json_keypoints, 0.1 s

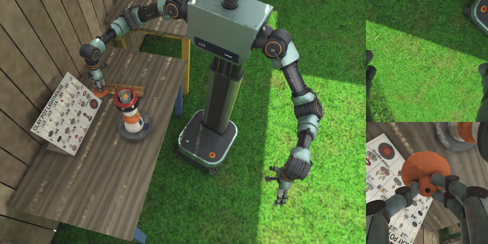R 463 -513 340, 14 -1 -99, 19 98 1, 13, tips 0 -17 146, 12 13 147, -12 12 147. L 467 510 339, 1 -1 -100, -83 -56 0, 126, tips 0 79 143, 12 -78 144, -12 -78 144. Base. Camera 949 322 1444, -43 -26 -87, -52 85 0
{"right": {"points": [445.9, -511.0, 459.1, 459.4, -528.6, 340.1, 465.8, -496.5, 340.6], "thumb": [0.0, -17.2, 145.5], "index": [11.5, 13.3, 147.0], "middle": [-11.5, 12.2, 147.0]}, "left": {"points": [466.1, 511.3, 458.8, 406.3, 469.1, 338.9, 527.3, 550.9, 338.8], "thumb": [0.0, 79.2, 142.9], "index": [11.5, -78.0, 144.2], "middle": [-11.5, -77.9, 144.1]}, "base": [0.0, 0.0, 0.000]}

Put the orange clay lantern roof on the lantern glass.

{"right": {"points": [450.9, -479.8, 503.5, 467.4, -490.7, 384.7, 471.3, -471.1, 385.2], "thumb": [0.0, -3.1, 140.0], "index": [11.5, 3.3, 143.4], "middle": [-11.5, -0.6, 142.0]}, "left": {"points": [465.9, 511.4, 458.9, 406.2, 469.1, 339.0, 527.3, 550.9, 338.8], "thumb": [0.0, 79.7, 142.9], "index": [11.5, -77.6, 144.8], "middle": [-11.5, -77.5, 144.7]}, "base": [0.0, 0.1, 0.000]}
